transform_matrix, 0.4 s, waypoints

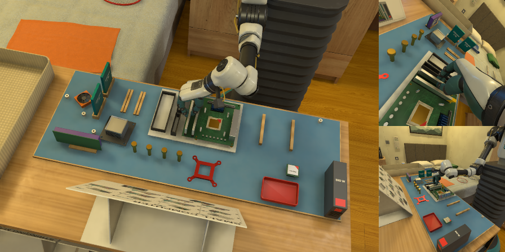R 513 -292 67, 4 0 -100, 4 -100 0, 1, tips 16 39 124, 24 55 125, 9 54 125, -10 43 56, -22 42 51. Base. Camera 1260 -193 1113, -55 -7 -83, -20 98 5
matrix: 0.999 0.038 0.038 0.513 0.038 -0.999 0.002 -0.292 0.038 -0.001 -0.999 0.067; gripper: 0.001; thumb: 0.016 0.039 0.124; index: 0.024 0.055 0.125; middle: 0.009 0.054 0.125; ring: -0.010 0.043 0.056; little: -0.022 0.042 0.051
base: 0.000 0.000 0.000

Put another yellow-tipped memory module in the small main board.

matrix: 0.999 0.041 0.029 0.513 0.041 -0.999 0.007 -0.293 0.029 -0.006 -1.000 0.066; gripper: 0.002; thumb: 0.016 0.037 0.124; index: 0.024 0.057 0.125; middle: 0.009 0.057 0.125; ring: -0.010 0.042 0.056; little: -0.022 0.042 0.050
